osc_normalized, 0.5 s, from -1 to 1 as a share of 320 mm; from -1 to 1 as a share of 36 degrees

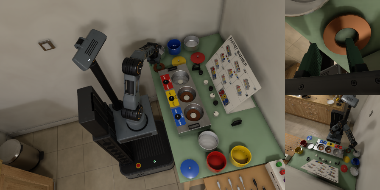R 293 391 906, -1 0 -100, 88 -48 -1, 46. Base. Camera 221 -650 2240, -5 51 -86, 97 -20 -17

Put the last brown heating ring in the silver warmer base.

[-0.003, 0.002, -0.075, -0.013, 0.004, 0.000, 0.09, 0.000, 0.000, 0.000]
